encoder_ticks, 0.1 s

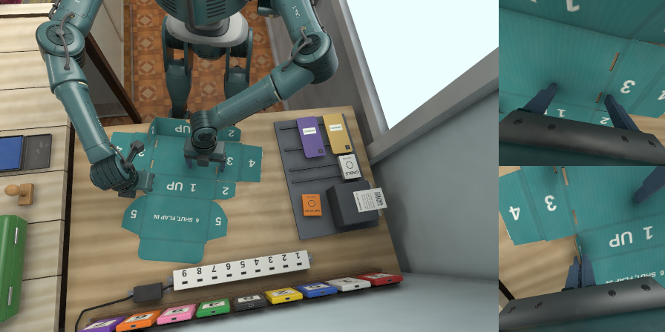R joints 92 6 -113 42 -66 83 -149, 588 -99 46, -13 1 -99, -1 100 1, 2. L joints 103 18 -125 92 -88 56 -107, 501 74 16, 18 0 -98, 1 100 0, 90. Torso joints 393. Base. Camera 761 160 836, -32 6 -95, -9 99 9
3099,2120,762,2522,1294,2993,357,2,3224,2250,631,3099,1047,2687,828,90,393,0,0,2048

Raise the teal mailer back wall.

3109,2130,762,2549,1294,3000,372,3,3206,2248,622,3092,1039,2672,818,90,392,0,0,2048
